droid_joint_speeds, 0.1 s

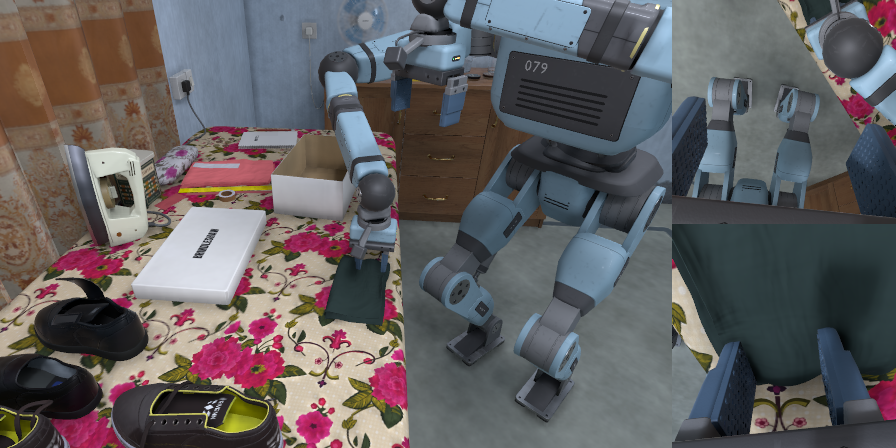R joints 79 22 -107 84 81 -69 25, 610 -99 778, 0 -1 -100, 65 -76 0, 44. L joints 98 13 -83 84 -83 100 -108, 599 -8 1138, 0 0 -100, 0 -100 0, 94. Torso joints 267. Camera 1152 438 1349, -54 -66 -53, -77 63 0

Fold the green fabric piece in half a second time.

[0.07, -0.07, 0.13, -0.21, 0.13, -0.14, -0.19, 0.48, -0.01, 0.00, 0.00, -0.01, 0.00, 0.00, -0.01, 0.00, -0.001]
